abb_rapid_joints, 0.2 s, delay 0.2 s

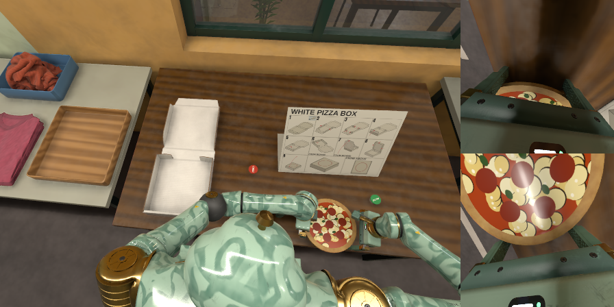R joints 91 94 -123 117 -108 56 -79, 285 -414 22, 2 26 -97, 99 -12 -1, 110. L joints 56 -22 -86 68 77 -93 19, 308 -240 20, -2 -25 -97, 99 -10 0, 110. Torso joints 331. Base. Camera 108 0 997, 42 7 -90, 11 -99 -3
T_ROB_R: MoveAbsJ [90.9,94.0,-123.5,116.7,-107.9,55.8,-79.3], vmax, fine, tool0;
T_ROB_R: g_MoveTo 110.0;
T_ROB_L: MoveAbsJ [56.2,-21.7,-86.3,67.7,77.3,-92.9,18.8], vmax, fine, tool0;
T_ROB_L: g_MoveTo 110.0;
Set_torso [331.1];
Set_base [0.0,0.0,0.0];

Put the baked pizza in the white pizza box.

T_ROB_R: MoveAbsJ [91.6,95.6,-121.5,118.9,-109.1,59.1,-79.8], vmax, fine, tool0;
T_ROB_L: MoveAbsJ [57.2,-22.0,-85.6,69.1,78.7,-94.8,20.7], vmax, fine, tool0;
Set_base [0.0,0.1,0.0];
